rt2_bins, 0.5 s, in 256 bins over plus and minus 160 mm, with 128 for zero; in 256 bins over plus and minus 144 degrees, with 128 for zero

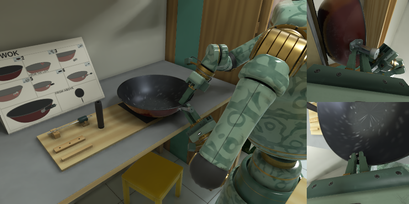R 363 134 99, 36 42 -84, 9 -91 -42, 9. L 344 139 76, 80 -22 56, -58 -4 82, 12. Base. Camera 24 830 537, 49 -71 -50, -82 -57 1

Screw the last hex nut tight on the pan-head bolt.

0 128 128 128 128 128 128 240 127 128 129 121 129 124 255 128 128 128
